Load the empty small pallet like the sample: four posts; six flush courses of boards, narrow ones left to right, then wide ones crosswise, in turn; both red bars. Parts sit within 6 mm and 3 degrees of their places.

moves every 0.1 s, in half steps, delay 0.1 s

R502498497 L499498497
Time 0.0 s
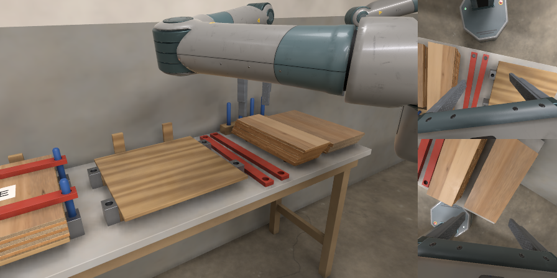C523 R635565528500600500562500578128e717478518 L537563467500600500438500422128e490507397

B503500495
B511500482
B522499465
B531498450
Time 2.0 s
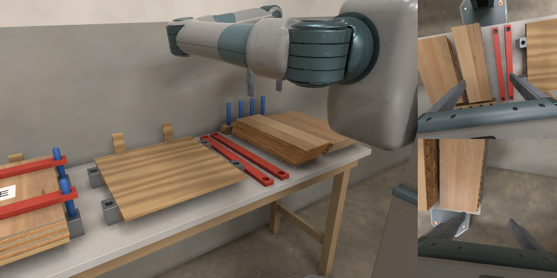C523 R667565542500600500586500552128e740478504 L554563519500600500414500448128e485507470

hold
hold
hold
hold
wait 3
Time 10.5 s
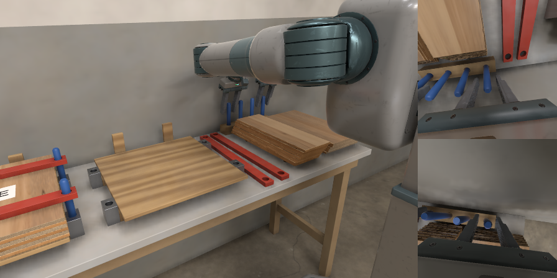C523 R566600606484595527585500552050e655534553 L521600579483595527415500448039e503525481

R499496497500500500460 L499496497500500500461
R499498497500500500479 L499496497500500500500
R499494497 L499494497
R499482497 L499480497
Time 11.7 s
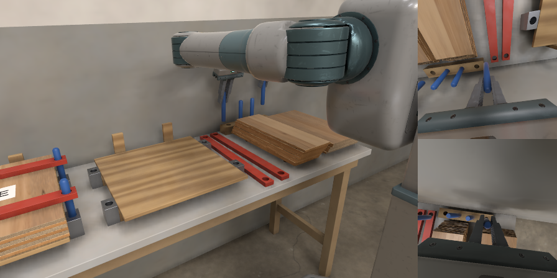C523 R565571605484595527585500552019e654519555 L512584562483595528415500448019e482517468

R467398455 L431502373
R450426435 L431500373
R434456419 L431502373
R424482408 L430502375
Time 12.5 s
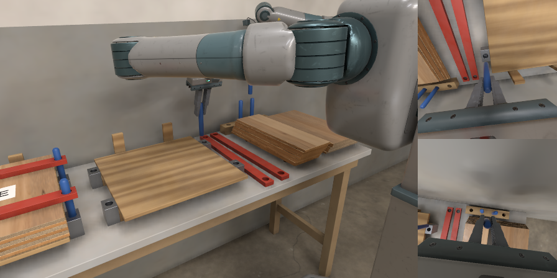C523 R543556579484595527586500552019e637512554 L488584519484595528415500448019e453516429

R424498406 L432500376
R424496406 L434498377
R424498406 L434500377e471492364
R425498404 L434500377
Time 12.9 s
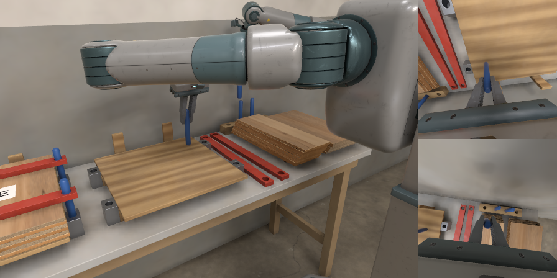C523 R529556562484595527585500552019e623512551 L476584498484595527415500448019e446516404

R426500405e414506468 L434498377
R426504405 L435498378
R425508407 L435498378
R427514408 L435498378
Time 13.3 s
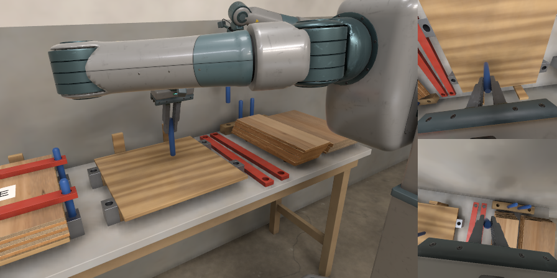C523 R515557546484595527585500552019e607512545 L464585476484595527415500448019e445515378

R427522408 L435498378
R430532410 L435498378
R433542413 L435498378
R439558422 L434498380
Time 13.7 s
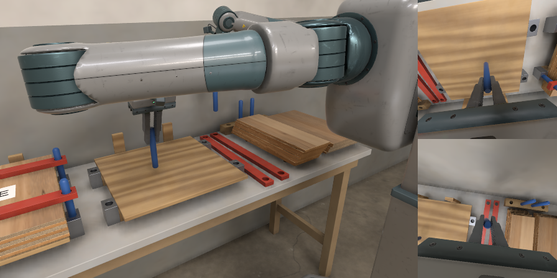C523 R502563530484595527586499552019e593514536 L452585455484595527415500448019e450514353

R446572431e441548451 L434498380
R459586448501498503500 L435498378
R473592463 L434496380
R488578481 L439496384e557490404
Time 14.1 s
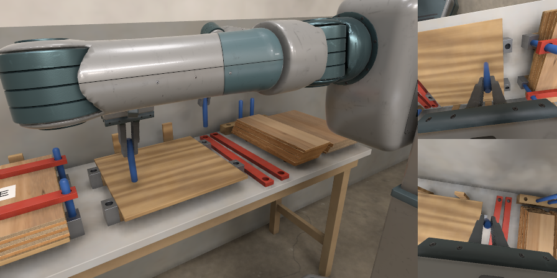C523 R494577520484595527585500552019e585522529 L440585433484595527415501448019e460511331

R496556491 L443496392e552496421
R500530496 L456498413
L468498437
L483498466
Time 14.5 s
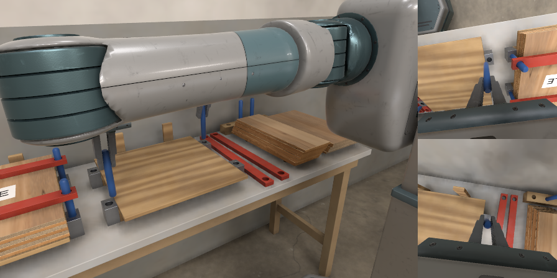C523 R493585519483595527585500553019e585527528 L431585417484595527415500448019e468510319

hold
hold
L503496499
hold
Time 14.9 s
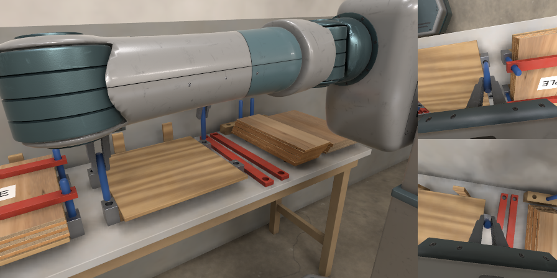C523 R493585519483595527585500553019e585527528 L430585416484595527415500448019e469509318

hold
hold
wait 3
R506498501 L506496501
hold
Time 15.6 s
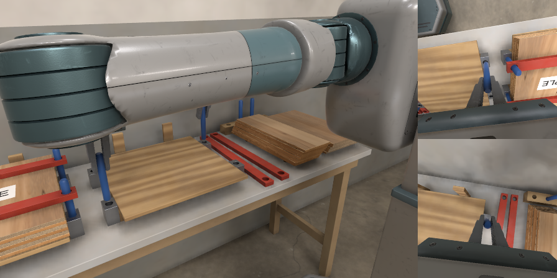C523 R493585519483595527585500553019e585527528 L430585416484595527415500448019e469509318

L505496503
hold
hold
L503498499
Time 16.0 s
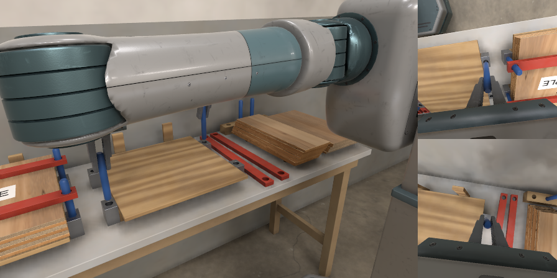C523 R493585519483595527585500553019e585527529 L430585416484595527415500448019e469509318

hold
R503500499 L503500499
R502504501 L504504500
R502510501 L504508500
R502512501 L504512500
R503512499 L503512499
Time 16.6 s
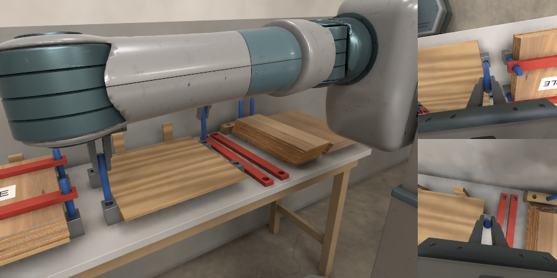C523 R493587519483595527585500552019e585528528 L430587416484595527415500448019e469509318

R503510499 L503512499
R503510499 L503510499
R503510499 L503510499
R503512499 L503510499
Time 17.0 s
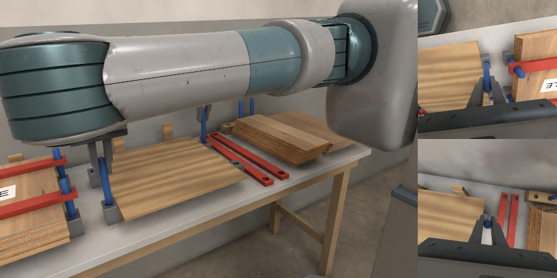C523 R493589519483595527585500553019e585529528 L430589416484595527415500448019e468509319

R503512499 L503510499
R503512499 L503510499
R503510499 L503512499
R503510499 L503512499
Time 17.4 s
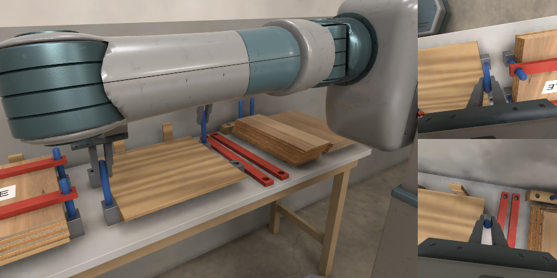C523 R493592519483595527585500553019e585531528 L430592416484595527415500448019e468509319

R503512499 L504512500
R503512499 L504510500
R503510499 L504510500
R503510499 L503510499
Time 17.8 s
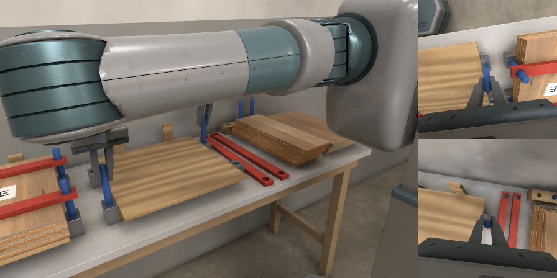C523 R493594519483595527585500553019e585532528 L430594416483595527415500448019e468509320

R503510499 L503510499
R503512499 L503510499
R503510499 L503510499
R503508499 L503508499
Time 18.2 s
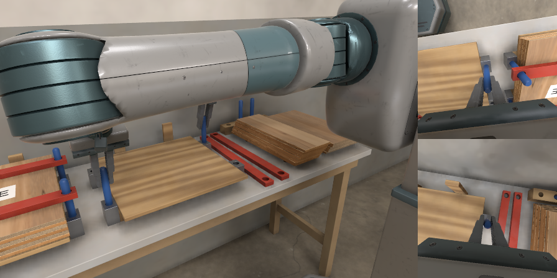C523 R493597519483595527585500553019e586533528 L430597416484595527415500448019e467510320

hold
hold
L503498499
hold
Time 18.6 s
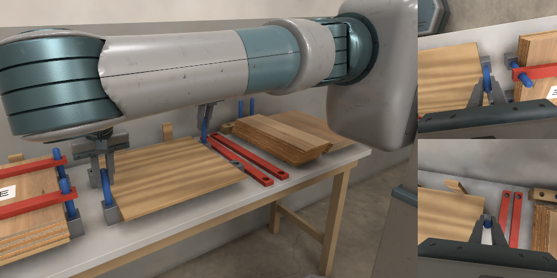C523 R493597519483595527585500553019e586533527 L430597416483595527415500448019e467509320

hold
hold
L503496499
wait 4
R503502499500500500531 L502498501500500500531
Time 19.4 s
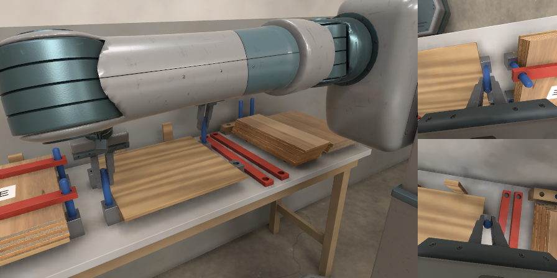C523 R493597519483595527585500552019e586533527 L430597416484595527415500448019e467509320

hold
hold
hold
R504490498 L504490498
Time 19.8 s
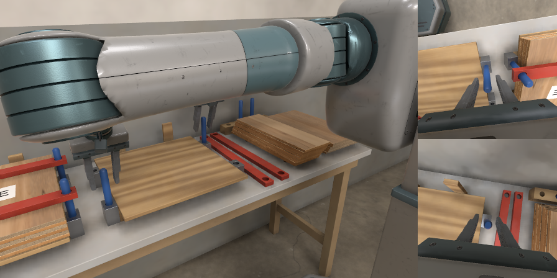C523 R493598519484595527585500552050e586533527 L430597416484595527415500448050e467510321

R503476499 L504478498
R503450499 L505454499
R503420499 L504424500
R516408512 L512410514
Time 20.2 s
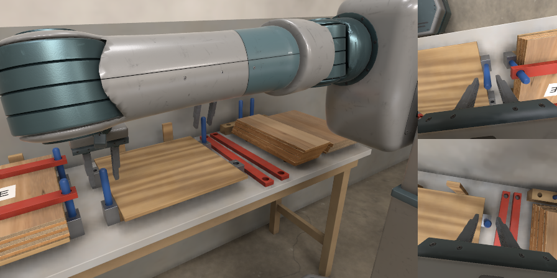C523 R493591519483595527585500553050e585529528 L430591416484595527415500448050e468509319

R543420537 L530420543
R571448565 L552446577
R588474587e583494561 L566472600
R595490594e594504561 L573488611
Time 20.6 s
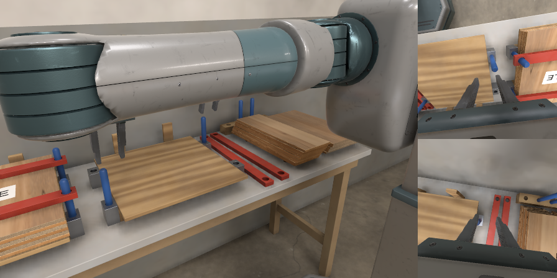C523 R503580529483595527585500553050e595523537 L437580427484595527415500448050e463509326

R600498594e599508557 L573496611
R599498592e602506551 L573498611
R599498592 L573498611
R598498593 L575498612
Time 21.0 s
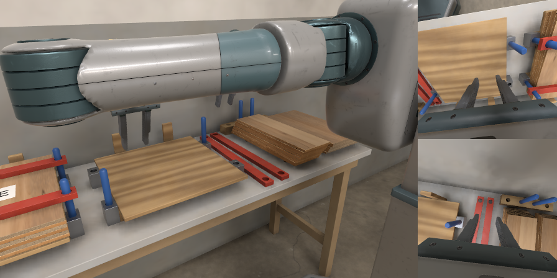C523 R519580545483595527585500553050e613524546 L450580447484595526415500448050e453512344

R600500594 L575498612e454510636
R600500594 L575498612e463510644
R598500593 L575498612e471510643
R598498593500502500500 L575498612e479512646
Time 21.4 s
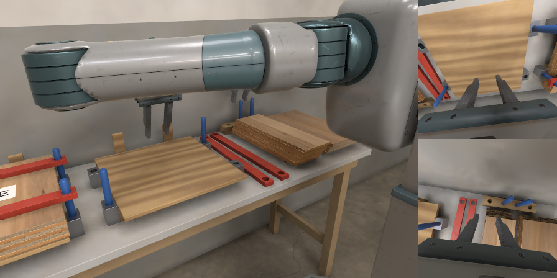C523 R536580562483595527585500553050e632524552 L462580467484595526415500448050e446514369

R598498593 L576500611e488510646
R599500592 L573498611
R598498593 L575496612
R600498594 L575496612
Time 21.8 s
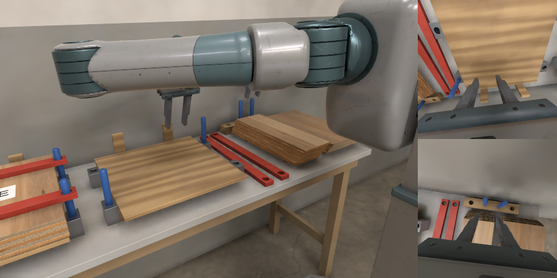C523 R553580578483595527585500552050e649524555 L475580487484595526415500448050e445516395

R600498594 L575498612
R598498593 L573498611
R597500591 L573498611
R596500590 L573498611
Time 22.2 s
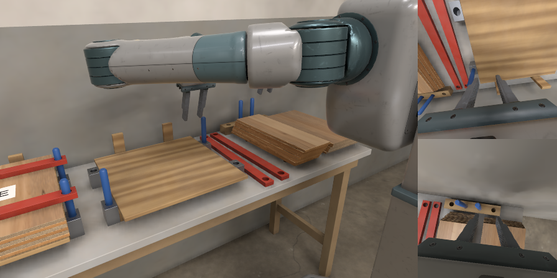C523 R570580595483595527585500552050e664523555 L488580507484595526415500448050e450517419

R591498586 L573498611
R579498575 L574498609e561498625
R560498556 L574498609
R540498535 L572498610
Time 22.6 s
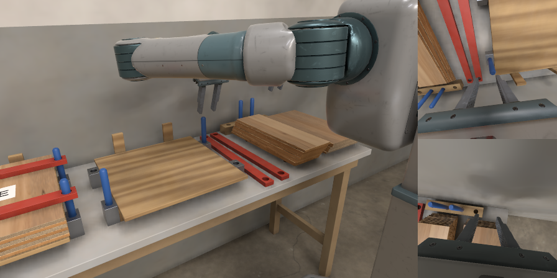C523 R585580609483595527585501552050e672522553 L501580527484595526415500448050e460517442

R520498517 L572498610
R507496504 L572498610
L572498610
L572498610
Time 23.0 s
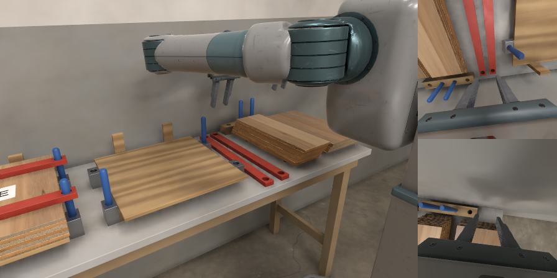C523 R587580612483595527585500552050e674522553 L514580547484595526415500448050e474517460

L572498610
L572498610
L570498609
L568498608
